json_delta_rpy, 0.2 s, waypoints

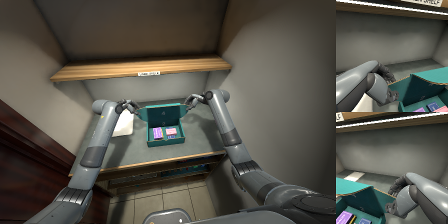R 657 -205 1033, -2 62 -79, 100 1 -2, 20, tips 17 29 123, 25 65 124, 6 65 124, -14 65 121. L 655 105 1032, 1 -61 -79, -100 -4 2, 19, tips 17 -29 123, 25 -65 125, 6 -65 124, -14 -65 121. Base. Camera 131 -11 1524, 71 -9 -70, -13 -99 0

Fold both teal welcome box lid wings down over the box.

{"right": {"position": {"x": -0.6, "y": 0.7, "z": 0.2}, "grip": 0.08, "thumb": {"thumb_x": 0.8, "thumb_y": 5.9, "thumb_z": -1.7}, "index": {"index_x": -0.5, "index_y": -3.8, "index_z": -1.0}, "middle": {"middle_x": 0.0, "middle_y": -1.8, "middle_z": -0.5}, "ring": {"ring_x": -0.2, "ring_y": -0.4, "ring_z": 0.0}}, "left": {"position": {"x": -0.2, "y": 0.7, "z": 0.4}, "grip": 0.19, "thumb": {"thumb_x": 0.0, "thumb_y": -1.3, "thumb_z": -0.6}, "index": {"index_x": 0.1, "index_y": 1.3, "index_z": -0.6}, "middle": {"middle_x": 0.0, "middle_y": 0.6, "middle_z": 0.0}, "ring": {"ring_x": -0.4, "ring_y": 0.1, "ring_z": 0.0}}, "base": {"forward": -0.1, "left": 0.0, "turn_left": 0.0}}
